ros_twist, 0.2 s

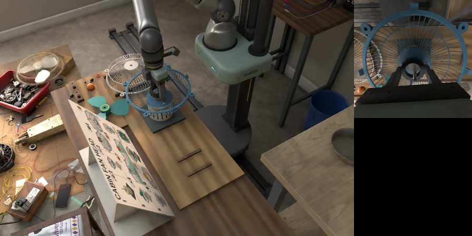R 454 209 975, 0 -1 -100, -11 99 -1, 60. Base. Camera 744 1024 1797, -27 -60 -76, -89 45 -4

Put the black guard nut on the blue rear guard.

twist: {linear: {x: 0.000, y: -0.001, z: -0.006}, angular: {x: 0.00, y: 0.00, z: 0.00}}
gripper: {position: 0.050}
cmd_vel: {linear: {x: 0.000, y: 0.000}, angular: {z: 0.00}}
